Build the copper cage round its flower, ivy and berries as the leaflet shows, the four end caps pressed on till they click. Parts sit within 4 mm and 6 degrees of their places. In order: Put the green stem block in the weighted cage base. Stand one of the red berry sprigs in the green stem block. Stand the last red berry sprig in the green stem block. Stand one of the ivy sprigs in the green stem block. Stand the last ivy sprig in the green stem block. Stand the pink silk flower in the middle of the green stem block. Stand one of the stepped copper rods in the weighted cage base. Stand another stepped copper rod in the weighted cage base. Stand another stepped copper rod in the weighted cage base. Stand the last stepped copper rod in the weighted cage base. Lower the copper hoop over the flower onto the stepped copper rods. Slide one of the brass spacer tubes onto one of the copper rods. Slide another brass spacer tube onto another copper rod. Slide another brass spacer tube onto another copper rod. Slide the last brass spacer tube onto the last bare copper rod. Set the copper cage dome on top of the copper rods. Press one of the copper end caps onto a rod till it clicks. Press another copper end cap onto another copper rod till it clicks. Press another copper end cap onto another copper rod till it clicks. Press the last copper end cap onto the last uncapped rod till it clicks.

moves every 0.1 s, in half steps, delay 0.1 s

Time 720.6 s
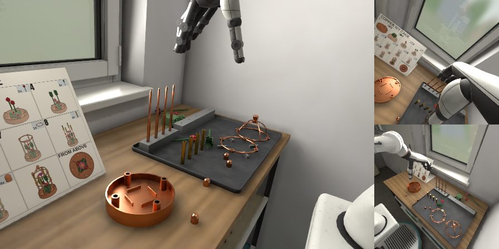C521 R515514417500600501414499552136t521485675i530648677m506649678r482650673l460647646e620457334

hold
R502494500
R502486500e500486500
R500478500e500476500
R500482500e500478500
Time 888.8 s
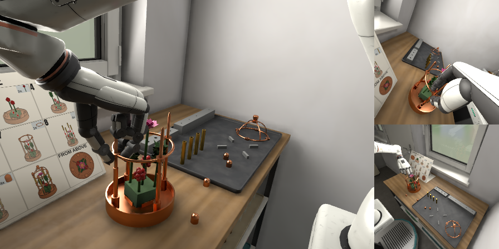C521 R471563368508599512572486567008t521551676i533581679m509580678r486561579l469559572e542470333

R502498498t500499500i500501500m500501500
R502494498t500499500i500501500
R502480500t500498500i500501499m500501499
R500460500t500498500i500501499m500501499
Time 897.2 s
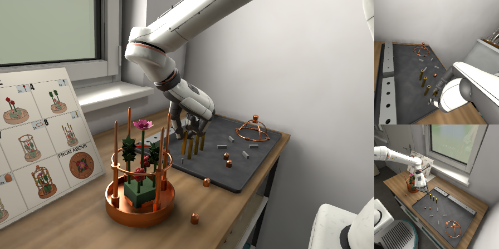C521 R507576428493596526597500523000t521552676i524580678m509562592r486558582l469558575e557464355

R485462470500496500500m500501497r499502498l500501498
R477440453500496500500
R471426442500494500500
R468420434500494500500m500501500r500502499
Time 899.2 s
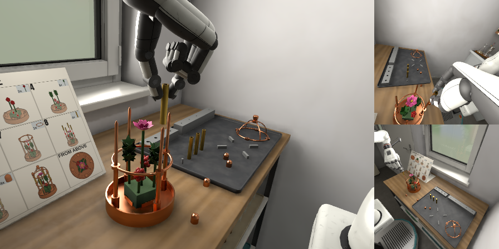C521 R493528366492597525591497541000t521552676i524580678m509564589r486561579l469559572e572455332

R502498502498500500500
hold
R502500502
R505504503
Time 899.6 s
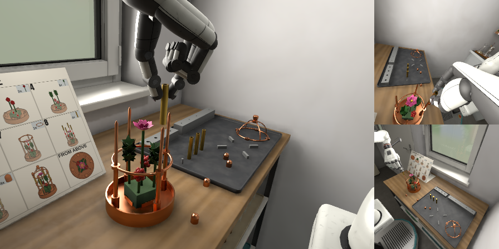C521 R493528366492597524591497541000t521552676i524580678m509564589r486561579l469559572e572455332

R505510505
R505512505
R503514504
R502524500
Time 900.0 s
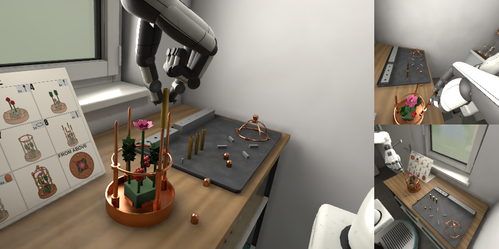C521 R494531366492597524591497541000t521552676i524580678m509564589r486561579l469559572e572455332

R502534500
R502544500
R504550501
R504552501
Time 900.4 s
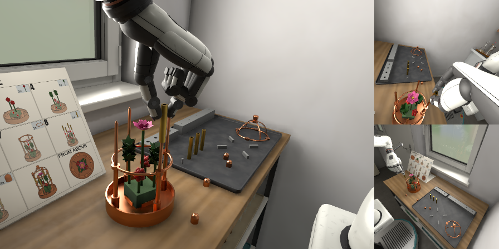C521 R493539366492597524591497541000t521552676i524580678m509564589r486561579l469559572e570455332

R502550502
R502548500
R502542500
R504528501
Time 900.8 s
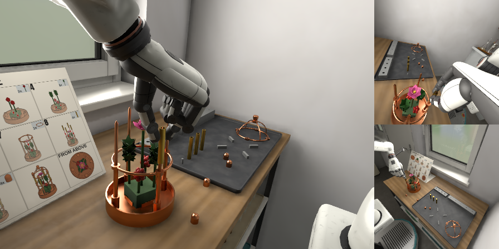C521 R493551366493597524591497541000t521552676i524580678m509564589r486561579l469559572e567456332

R502516502
hold
hold
hold
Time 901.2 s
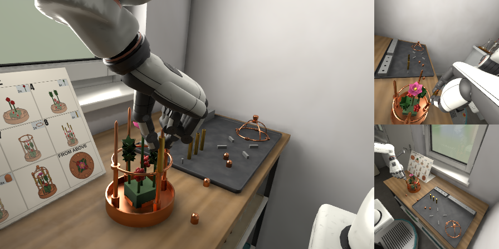C521 R493554366492597524591497541000t521552676i524580678m509564589r486561579l469559572e565457332

hold
hold
R504498501
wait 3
Rt501507498i501492497
Rt500501500i500499500
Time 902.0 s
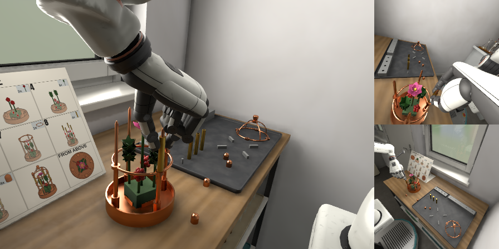C521 R494554367492597524591497541000t521552676i524580678m509564589r486561579l469559572e566457332

R502496502t500499500i500501500
Rt500499500i500502500
R502496502t500498500
R502492500t500498500i500503500
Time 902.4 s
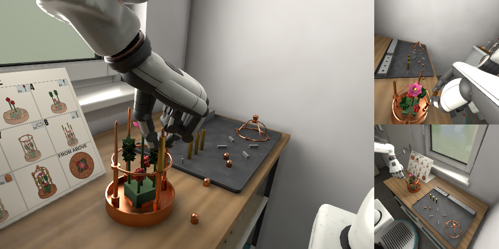C521 R494554367492597524591497541002t521550677i524582679m509564589r486561579l469559572e566457332

R502478500t500492500i498509500m500498504r500498505l501498503
R503464504t500487500i498514500m500499505l501496505
R504456514500502502500t500486500i498515500m500498510r500497510l501497508
R504456530500506502500m500499506r500499506l500499504
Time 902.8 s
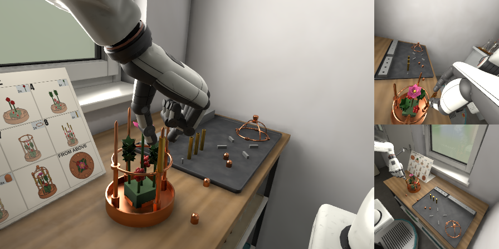C521 R494549367492597524591497541013t521542677i522590678m509563593r486559583l469557575e568456332

R508462555500510502500m500500503r500500505l501500503
R512472579500514502500m500500503r500500503l501500502
R515488597500516502500r500500503l501499503
R516504605500518502500m500500503r500500503
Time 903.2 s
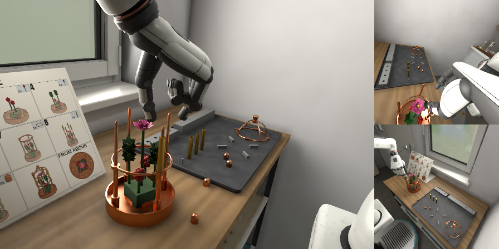C521 R495541378492597524594499535026t521533677i522600678m509562599r486558590l470556581e570455335

R520520606500518502500m500500503r500499502l500500503
R523532602502518502500m500500503
R524540595504518501500m499500503r500499501
R526546593502518500500
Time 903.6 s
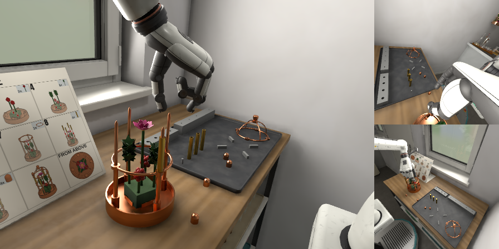C521 R500545400494597524598500522027t521533677i522600678m509561603r486557593l470555584e566457342

R528552591502516500500
R530558589502516502500
R531562582502516502500
R530566580502516502500
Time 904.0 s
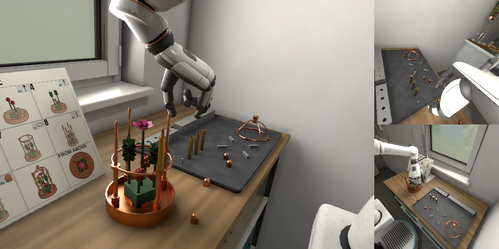C521 R506556419497597525600500509027t521533677i522600678m508561605r486557594l470555585e561461351

R527566569502512502500
R522564555502510502500
R516556536
R509544517502502500500
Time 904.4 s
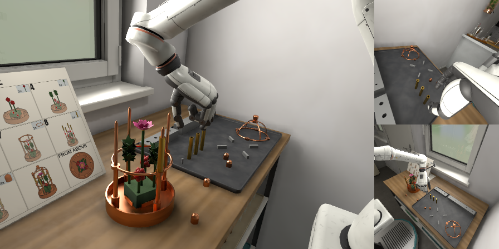C521 R512571435500597526600501499027t521533677i522600678m508561605r486557594l470555585e555467361

R505524503
hold
hold
hold
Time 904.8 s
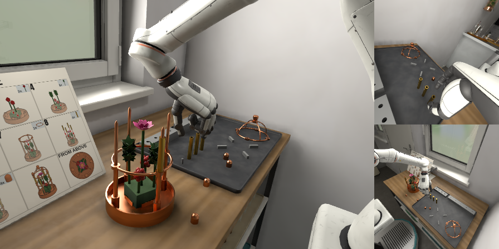C521 R513577437500597526600500498027t521533677i522600678m508561605r486557594l470555585e553469363

hold
hold
R500498498
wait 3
R502510500t500506500i499493500
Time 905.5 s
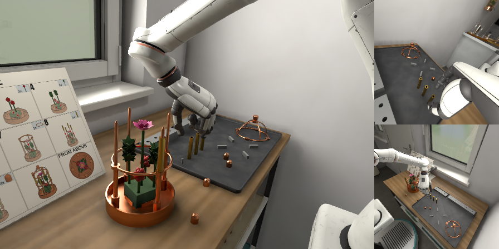C521 R513577437500596526600500498027t521533677i522600678m508561605r486557594l470555585e553469363

R502520500500502502500
R502522500t500505500i500493500
R502520500t500505500i500495500
R502518500t500502500i500495499
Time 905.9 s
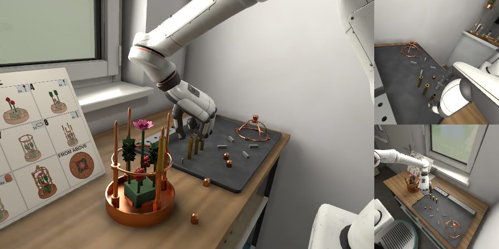C521 R512580437500596526600501497018t521538677i521595679m508561605r486557594l470555585e552470364

R504518499t500505499i500492498m500500497r500501497l501501497
Rt500501499i500498499m500500501r499500500l501500500
R502502500t500501500i500501500
Rm499501502r500500502
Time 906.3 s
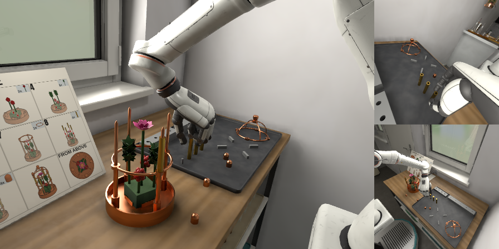C521 R513584437500596526600501497010t521543676i522588677m509561603r486557592l470556583e551471365

Ri501501500m499501501
Rt500502500i501498500
R502498498502500498500t500505500i501497500
R502498498502498498500
Rt500504500i501496500m499500500
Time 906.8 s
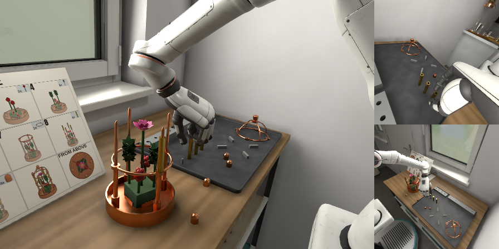C521 R513584437500596527600501497010t521544677i523589678m508562605r486557594l470555585e551471365

Rt500504500
Rt500504500i500496500
Rt500504500i500496500
Rt500504500
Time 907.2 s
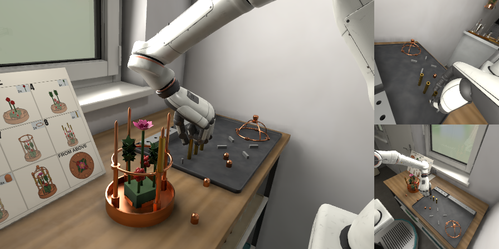C521 R513584437500596527600500498002t522550677i524585678m507562605r486557594l470555585e551471364

R502496500t499504500i500496500
R502484500t500502499i500498499
R502468500t500506498i500493498m501500497r500500497l500501498
R502458500t502511496i501489496m501500495r500500496l501500496
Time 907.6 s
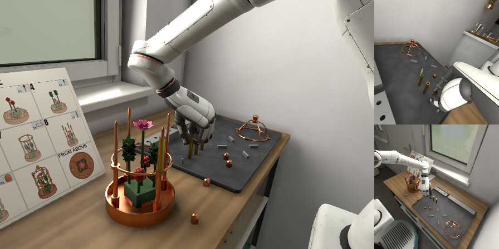C521 R513583437501596527600500498000t521552677i524583678m507562605r486557594l470555585e551471364

R502460498t502513496i501489496r500500496l501500496
R500476500t502513496i501489496m501500495r500500496l501501496
Rm501500496r500500496l501501496
Ri501488496m501500496r500500496
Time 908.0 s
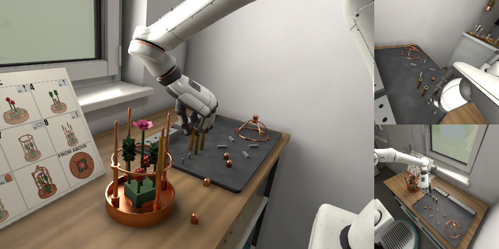C521 R513575437500596527600500498000t521553676i524581678m508562600r486557589l470556580e554468362

Rt503513496m500500496r500501496l500501497
R501494496m500500496r500501496l500501497
R496478484t503511497i501491497m500500496r499501496l500501497
R489460469500500498500t502506498i500495498m500500496r499501496l500501497
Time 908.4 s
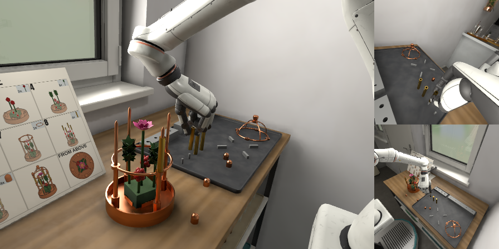C521 R512575437500596527600500498000t521553676i523581678m509563595r486558584l470558576e554468362

R482438450t502505499i500496499m500501496
R479424439499502496500t501506498r500502498l500501499
R478418435t501507498i501493498m500501498r500502499l500501499
R475418431497500496500t501509497i501491497r500502499
